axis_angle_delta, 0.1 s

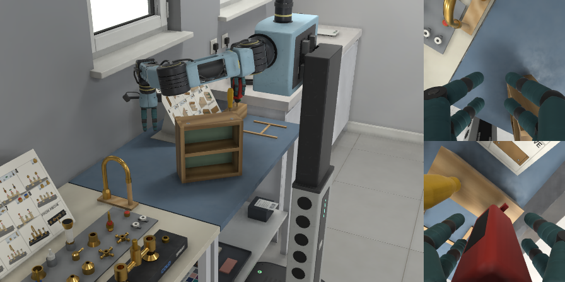R 468 -571 981, 1 0 -100, 60 -80 1, 70, tips 18 -43 131, 19 44 131, -19 43 131, -19 -43 131. L 461 263 1112, 0 0 -100, 54 -84 0, 25, tips 19 21 131, 19 -20 131, -19 -21 131, -19 21 131. Base. Camera -517 1702 1869, 40 -81 -43, -89 -45 0

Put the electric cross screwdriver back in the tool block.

right position: 0.1 0.0 4.3; rotation: 0.51 -0.46 0.73 0.1; gripper: 7.1; thumb: 0.0 0.0 0.0; index: 0.0 0.0 0.0; middle: 0.0 0.0 0.0; ring: 0.0 0.0 0.0
left position: 0.0 0.0 0.0; gripper: 2.4; index: 0.0 0.0 0.0; middle: 0.0 0.0 0.0; ring: 0.0 0.0 0.0
base: 0.0 0.0 0.0
